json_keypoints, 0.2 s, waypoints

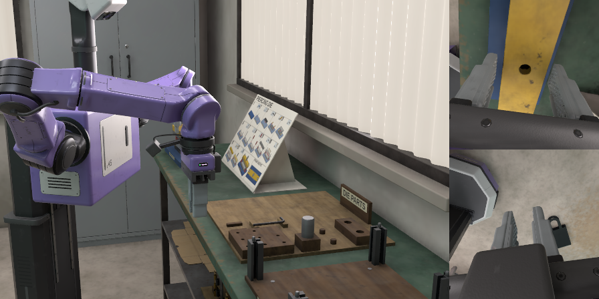R 450 -329 988, 0 0 -100, 50 -87 0, 22. L 81 775 900, 1 1 -100, 86 52 1, 62. Base. Camera 768 -1416 1404, -23 94 -25, 97 23 0
{"right": {"points": [450.3, -328.9, 1107.5, 439.6, -311.3, 987.5, 460.3, -347.6, 987.6]}, "left": {"points": [79.6, 773.4, 1020.4, 115.6, 796.1, 901.0, 45.5, 753.7, 899.9]}, "base": [0.0, 0.0, 0.000]}

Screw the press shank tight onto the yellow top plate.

{"right": {"points": [450.7, -329.1, 1107.7, 440.2, -311.1, 987.7, 460.7, -347.5, 987.7]}, "left": {"points": [94.5, 756.8, 1047.3, 129.9, 778.0, 927.4, 59.5, 736.1, 927.2]}, "base": [0.0, 0.0, 0.001]}
